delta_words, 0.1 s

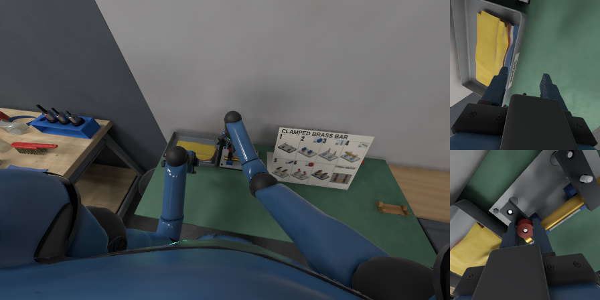R 36 689 501, 0 100 0, 74 0 -67, 28. L -155 648 370, 5 93 37, -6 37 -93, 58. Base. Head 9 54. Camera 1621, 0 81 58, 100 0 0

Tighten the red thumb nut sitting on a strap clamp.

R left 1 up 1 near 2 cw 21 close 28 L near 1 B500500500
